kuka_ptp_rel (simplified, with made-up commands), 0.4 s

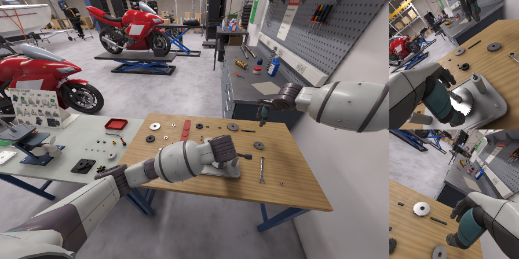R joints 109 55 -107 101 53 -58 70, 782 -305 180, 1 -1 -100, 99 -17 1, 44, tips 21 26 153, 34 90 155, 9 90 154. L joints 55 21 -64 119 11 -101 69, 565 -75 81, 0 0 -100, -100 -1 0, 83, tips 22 -6 153, 33 -109 154, 9 -110 154. Torso joints 530. Base. Camera 157 10 670, 71 9 -70, 12 -99 0

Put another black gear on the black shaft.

R: PTP_REL {A1 0.07, A2 -0.01, A3 0.03, A4 -0.01, A5 0.03, A6 -0.03, A7 -0.03}
R: GRIP(43.9)
L: PTP_REL {A1 5.58, A2 -2.37, A3 2.87, A4 -3.18, A5 5.89, A6 1.01, A7 -5.48}
L: GRIP(55.8)
L: SET_thumb({thumb_x -0.8, thumb_y -12.0, thumb_z 0.0})
L: SET_index({index_x 0.0, index_y 8.6, index_z 0.0})
L: SET_middle({middle_x -0.1, middle_y 8.6, middle_z 0.0})
